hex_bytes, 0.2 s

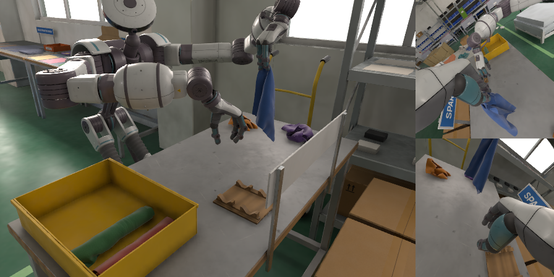R 70 459 996, -1 100 3, 91 -1 41, 44, tips 21 26 153, 30 91 154, 6 91 154. L 230 242 1225, 0 100 0, 57 0 82, 0, tips 22 -46 154, 33 -63 155, 5 -58 153. Base. Camera 1465, 0 42 91, 100 -1 0

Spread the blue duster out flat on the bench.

8438207C77C18978F7A4C8028167FA80081A8007FA8108007DF7FD8037FE80374DFFF800800800800800800800800800800800800
